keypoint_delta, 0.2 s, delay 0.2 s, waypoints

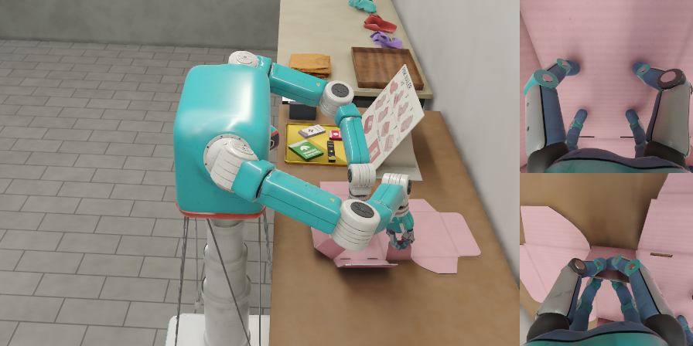R 436 1113 1278, 22 98 0, -71 16 68, 3, tips 0 -8 123, 8 0 123, 0 8 123, -8 0 123. L 316 1159 1383, -1 100 -1, 68 1 73, 84, tips 0 49 123, 49 0 123, 0 -49 123, -49 0 123. Base. Camera 1174, 1 56 83, 100 -2 0

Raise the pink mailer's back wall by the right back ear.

R499498500496502503502500497t500511494i484500490m500484491r516500491 L499515501496501495502500502t500500500i487500502m500500500r501500501 B500500500
